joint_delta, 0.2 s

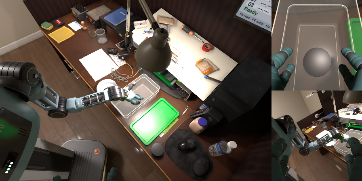R joints 36 29 -12 111 120 -89 70, 381 -63 474, -28 94 -19, 91 20 -38, 112, tips 19 -66 131, 19 66 131, -19 66 131, -19 -66 131. L joints -3 -2 14 107 -20 -72 121, 470 402 84, 42 43 -80, 71 -71 0, 89, tips 19 53 131, 19 -52 131, -19 -52 131, -19 52 131. Torso joints 752. Camera 507 -47 900, -4 51 -86, 100 6 -1

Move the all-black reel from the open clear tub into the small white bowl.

R500500500500500500500500 L509515505411504576526501t500500500i500499500m500499500r500501500
